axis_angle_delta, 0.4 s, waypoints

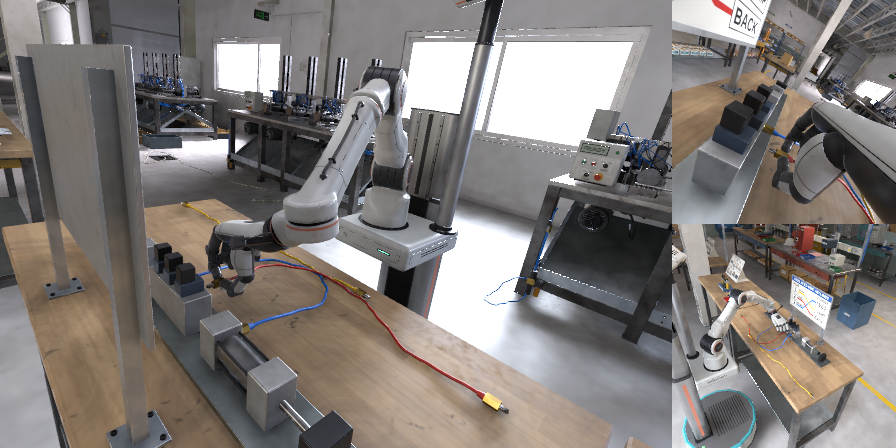R 690 65 43, 14 -27 -95, -3 -96 27, 0, tips 24 51 155, 26 82 157, 9 64 89, -14 61 80, -32 59 73. Base. Camera 1015 669 445, -69 -64 -35, -70 70 11

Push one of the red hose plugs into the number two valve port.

position: 0.8 -0.2 0.0; rotation: -0.17 -0.68 0.71 0.3; thumb: 0.1 0.9 -0.4; index: 0.1 -0.9 -0.4; middle: 0.0 0.0 0.0; ring: 0.0 0.0 0.0; little: 0.1 0.0 0.0
base: 0.0 0.0 0.0
